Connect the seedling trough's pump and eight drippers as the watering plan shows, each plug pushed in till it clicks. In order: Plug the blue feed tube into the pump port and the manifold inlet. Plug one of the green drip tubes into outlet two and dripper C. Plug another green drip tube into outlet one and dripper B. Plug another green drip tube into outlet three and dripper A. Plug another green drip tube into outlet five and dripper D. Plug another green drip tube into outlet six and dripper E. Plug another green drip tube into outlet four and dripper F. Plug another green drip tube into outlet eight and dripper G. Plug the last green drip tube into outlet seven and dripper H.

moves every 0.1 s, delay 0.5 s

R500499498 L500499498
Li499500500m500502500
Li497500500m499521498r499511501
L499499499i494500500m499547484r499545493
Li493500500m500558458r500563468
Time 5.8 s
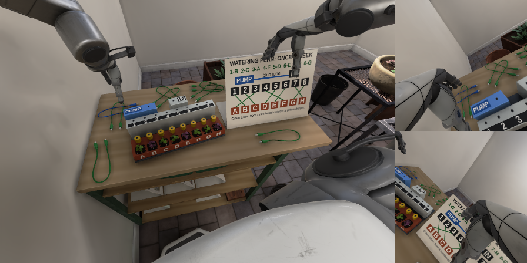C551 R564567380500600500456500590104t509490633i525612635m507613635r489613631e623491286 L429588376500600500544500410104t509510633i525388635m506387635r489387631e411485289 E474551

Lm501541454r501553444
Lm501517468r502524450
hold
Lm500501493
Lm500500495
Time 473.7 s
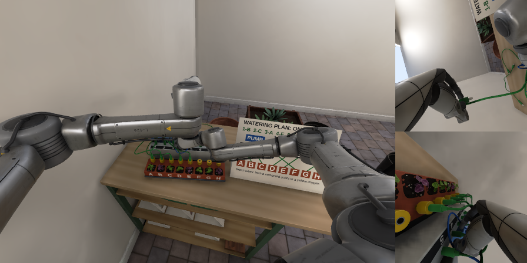C542 R478649400474566570404493471015t515530634i516575635m507547579r489543571e591589340 L481574394436541565430503429000t518461622i520439624m507451568r489453560e413560315 E481542

R528470470506503501500t502523492i503479493m500500496r500500497 L500502497t501487494
R530474469508504501500t498487504i498511504m500500502r500500502 L499509498t501487494
R534477469510505501500r500500503e536501470 L497521499499500499500t501487494
R539481472512507501500e536506464 L497533499498500499500t501487494
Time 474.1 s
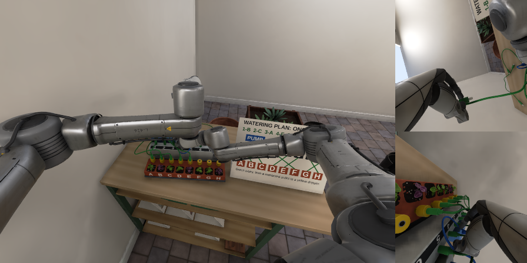C542 R482644396475566571404493472014t515531634i517574635m507547580r489543571e595586339 L481574394436541565430503429000t518461622i520439624m507451568r489453560e413560315 E481542

R545487479514508501500 L496542497497499499500t501487494
R550493487516508502500 L496548496496498499500t501487494e501524495
R552498494517509502500 L496552495494498498500t501487494
R554502499517509502500 L497552495493498497500t502486493i502511494
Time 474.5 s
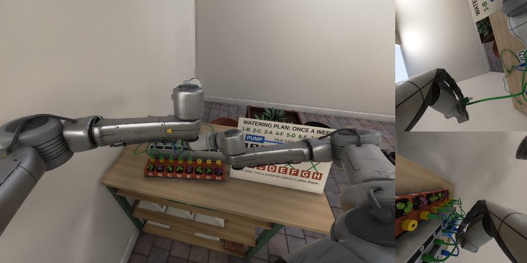C542 R494632385477559577403494476000t517540632i518564634m507547578r489543570e609583331 L481576394436541565430503429000t518461622i520439624m507451568r489453560e413561315 E481542

R554504501516509502500 L496550495492498497500t502485493i502512494
R554504502515508501500 L498546494492499497500t501487494i501510495
R551504503513507501500 L501538493492500496500t502487494e503516495
R548505504510506501500 L504529493493501497500t501487494
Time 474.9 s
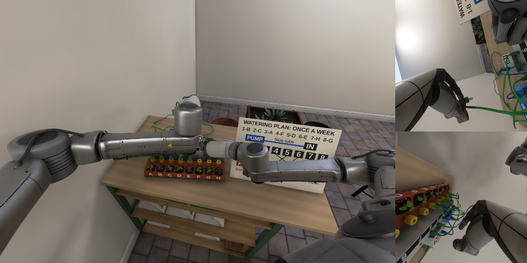C542 R513626378485543589401496485014t515530635i517572636m507547580r489543571e624586314 L479595394436546562431501428000t518461622i520439624m507451568r489453560e413570313 E481542

R543507503507505500500 L507519493495502498500t502484493i503513494
R535506503505504500500 L510511493497503498500t502487494i502510495
R523503502503503500500 L516503493499505498500t501487494
R514502502 L524495491502507499500t501487494
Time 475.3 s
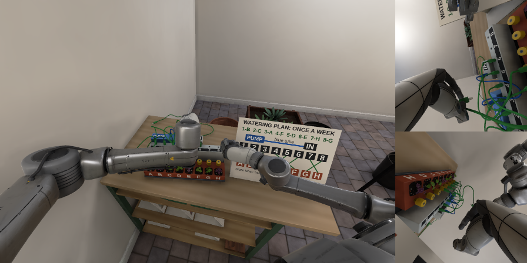C542 R535626379494523597400495495014t515529635i517572636m507547580r489543571e632600286 L479616392437555555433495426000t518461622i519439623m507451568r489453560e413581310 E481542

R506500500501502500500 L535486487507510501500t501487494
R502499499 L539489484511510502500e516502503
L533507482514508503500e520511500
L523527483513504504500t502484493i502513494
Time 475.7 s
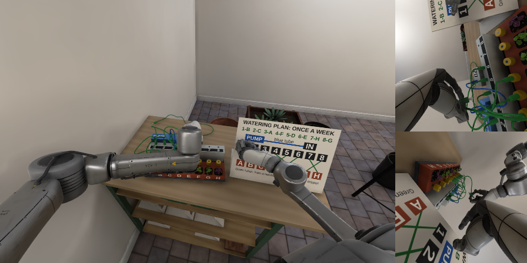C542 R551628381499514599400494500014t515529635i517572636m507547580r489543571e617624258 L482623390440560553430493429000t518461622i520439624m507451568r489453560e415585310 E481542

L510543487510501503500t502481491i503516491
L501548491506498502500t503478489i504518489
L497545493t503475487i504521487e510524488
L497537494501498500500t503473485i505523485e509517491
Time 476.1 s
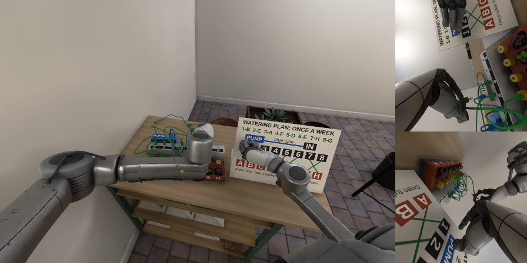C542 R554628382501513599400494502014t515529635i517572636m507547580r489543571e614627255 L497620385447553566422499438000t518461622i519439623m507451568r489453560e419585311 E481542

L497528496t504472484i505524484
L498520498t504473485i505524485
L499510499t503475487i504521487
Lt502480491i503516492m500500499r500500499
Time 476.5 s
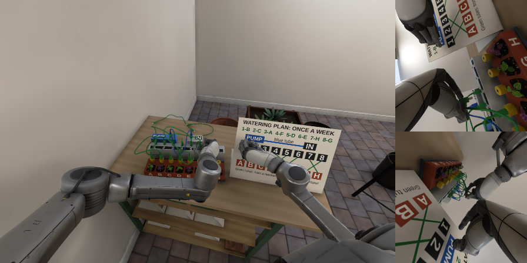C542 R554629382501513599400494502014t515529635i517572636m507547580r489543571e614627255 L501637381445542572422503438000t518461622i519439623m507451568r489453560e426596306 E481542

Lt502486494i502511495m500499498
Lt502487494i502510496m500500499
Lt502487494
hold
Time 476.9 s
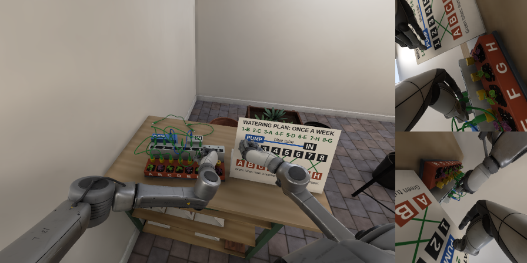C542 R554629382501513599400494502014t515529635i517572636m507547580r489543571e614627255 L500648380444542571422503437000t518461622i519439623m507451568r489453560e428602303 E481542

hold
L499499499
hold
hold
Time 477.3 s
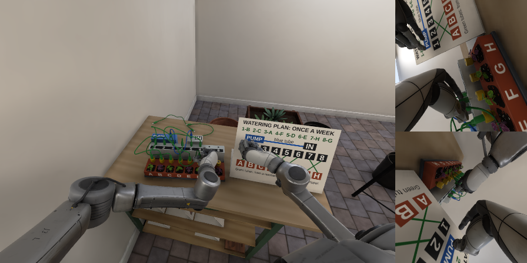C542 R554629382501513599400494502014t515529635i517572636m507547580r489543571e614627255 L500648380444542571422503437000t518461622i519439624m507451566r489453559e428603303 E481542

L500502498502500501500
L500505496504500502500
L500505496504500501500
L500504498
L500504499
L499504499
L499504498
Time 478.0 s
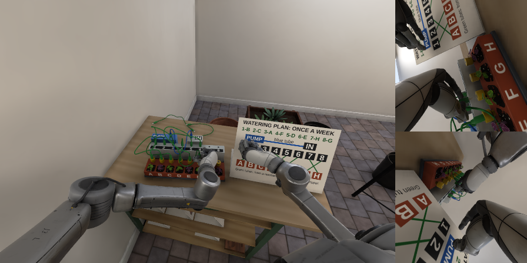C542 R554629382501513599400494502014t515529635i517572636m507547580r489543571e614627255 L500649380444541572422504437000t518461622i519439624m507451567r489453559e429603303 E481542

L499504498
Lt502486493i502512493m500500501r500500501
Lt502483492i502515492
L499501500t502480490i503518490
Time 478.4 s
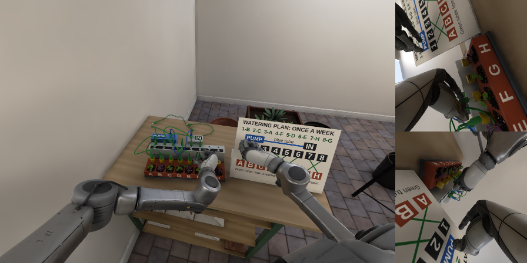C542 R554629382501513599400494502014t515529635i517572636m507547580r489543571e614627255 L500651380443538573422505437000t518461622i519439624m507451567r489453559e430605302 E481542

Lt503477488i504520488
Lt503474487i505522486
Lt504472485i505525484
Lt504472485
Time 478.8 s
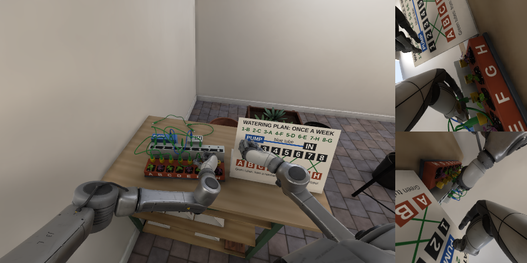C542 R554629382501513599400494502014t515529635i517572636m507547580r489543571e614627255 L500652380443538573422505437000t518461622i519439624m507451567r489453559e430605302 E481542

Lt504472485
L499502499t504472485
L499504500t504472485
L499506500t504472485
